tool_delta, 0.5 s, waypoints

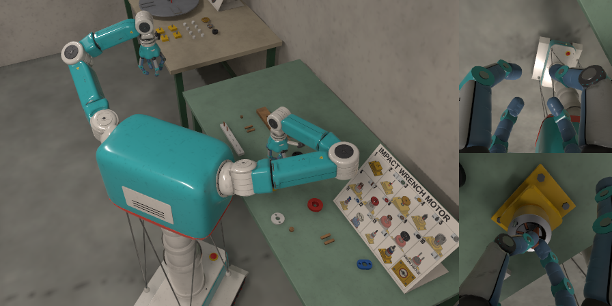R 167 1203 1087, 2 100 0, -91 2 -41, 0, tips 0 -5 123, 79 0 121, 0 6 123, -77 0 122. L -332 997 1404, 1 100 0, 87 -1 49, 43, tips 0 28 123, 28 0 123, 0 -28 123, -29 0 123. Base. Camera 1329, -1 73 68, 100 2 0

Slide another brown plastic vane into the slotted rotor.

R500502505500500500500t500510494i500500500m500488493r501500500 L500500500500500500501t500500500i500500500m500500500r499500500 B500500500
